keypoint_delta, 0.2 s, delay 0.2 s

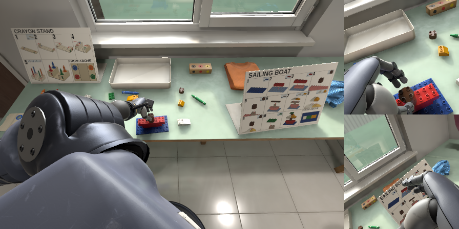R 369 219 190, -53 53 66, 77 -3 64, 96, tips 15 -12 123, 21 106 124, 4 106 125, -13 107 122, -28 104 102. L -104 605 433, 34 94 4, 9 1 -100, 36, tips 16 -22 123, 24 -73 125, 6 -73 125, -10 -41 58, -22 -41 53. Base. Head 49 54. Camera 1455, 0 81 58, 100 0 0

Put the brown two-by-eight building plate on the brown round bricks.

R500500500 L500462500501500496501500505t499502500i500500500m500500501r500502506l500501505 B500500500
